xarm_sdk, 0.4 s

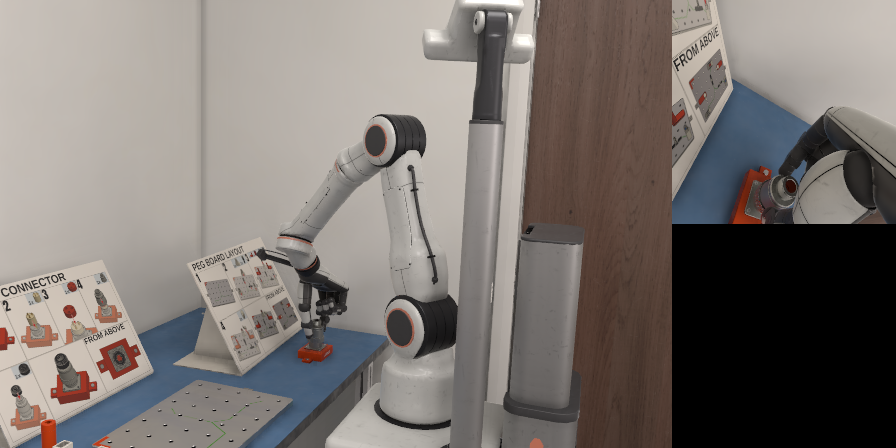R 427 -352 77, 0 0 -100, -18 -98 0, 25, tips 21 35 177, 22 99 178, 9 62 101, -14 57 92, -30 55 84. Base. Camera -217 1196 614, 36 -92 -15, -93 -36 3
arm.set_servo_cartesian([426.8, -352.0, 76.9, 179.9, 0.2, -10.3])
arm.set_gripper_position(153)
arm.move_thumb(21.0, 34.5, 176.9)
arm.move_index(21.5, 98.6, 177.7)
arm.move_middle(9.1, 62.1, 100.6)
arm.move_ring(-14.0, 57.1, 92.4)
arm.move_little(-30.5, 55.3, 83.6)
base.move(0.0, 0.0, 0.0)

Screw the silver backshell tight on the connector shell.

arm.set_servo_cartesian([426.0, -351.2, 78.4, 179.2, -0.1, 14.2])
arm.move_thumb(21.1, 34.4, 177.0)
arm.move_index(21.4, 98.1, 177.6)
arm.move_middle(8.7, 61.9, 104.5)
arm.move_ring(-13.9, 57.5, 92.6)
arm.move_little(-29.5, 55.4, 84.7)
base.move(0.0, -0.1, 0.0)
